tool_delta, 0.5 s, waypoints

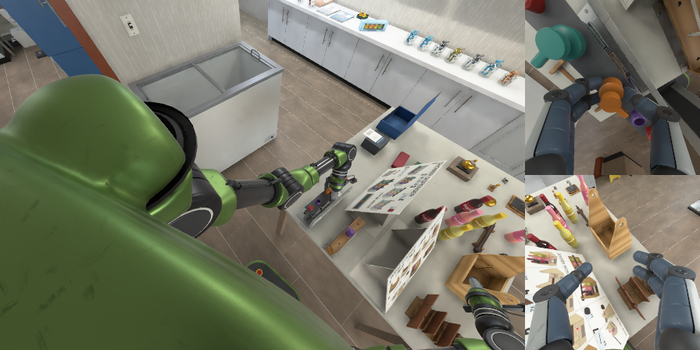R 687 701 -24, 75 65 13, 16 0 -99, 57, tips 0 -38 146, 12 37 146, -12 36 146. L 320 838 406, 1 100 1, -8 1 -100, 23, tips 0 21 145, 12 -21 146, -12 -19 146. Base. Camera 1008, 0 86 51, 100 0 0

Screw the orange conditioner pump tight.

R500500501500500500501t500500500i500500500m500500500 L501500499498500556485t500489496i500509497m500507498 B500500500
